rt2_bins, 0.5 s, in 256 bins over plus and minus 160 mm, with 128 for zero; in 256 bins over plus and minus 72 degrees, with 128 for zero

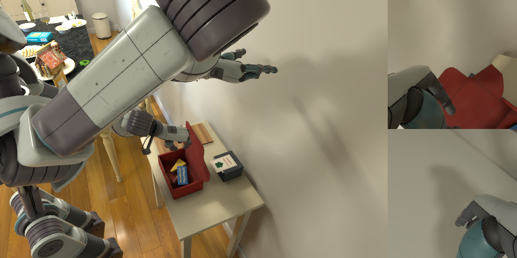R 659 -321 657, 98 -19 -3, -19 -98 0, 83, tips 21 -14 152, 22 125 154, 8 55 93. L 481 -152 246, 27 15 -95, -84 51 -16, 11, tips 22 -35 153, 24 -79 154, 9 -55 92. Camera 33 -686 1015, 51 52 -69, 73 -68 3

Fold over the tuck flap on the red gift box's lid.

0 128 128 128 128 128 128 77 128 128 128 128 128 128 128 128 128 154 130 184 108 126 137 224 128 128 128 128 128 128 128 128 128
